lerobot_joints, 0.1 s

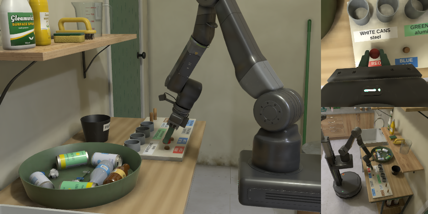R joints 30 41 104 42 18 -68, 452 -230 62, 41 0 -91, -1 -100 0, 30. Torso joints 458. Base. Camera 189 1131 538, 20 -95 -24, -98 -21 -1
{"j1.pos": 30.0, "j2.pos": 41.1, "j3.pos": 104.1, "j4.pos": 42.4, "j5.pos": 17.6, "j6.pos": -68.3, "grip.pos": 28, "t1.pos": 458.2, "forward.pos": 0.0, "left.pos": 0.0, "turn_left.pos": 0.0}

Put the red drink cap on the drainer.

{"j1.pos": 29.9, "j2.pos": 41.7, "j3.pos": 103.8, "j4.pos": 41.7, "j5.pos": 17.8, "j6.pos": -67.6, "grip.pos": 24, "t1.pos": 458.2, "forward.pos": 0.0, "left.pos": -0.1, "turn_left.pos": 0.0}
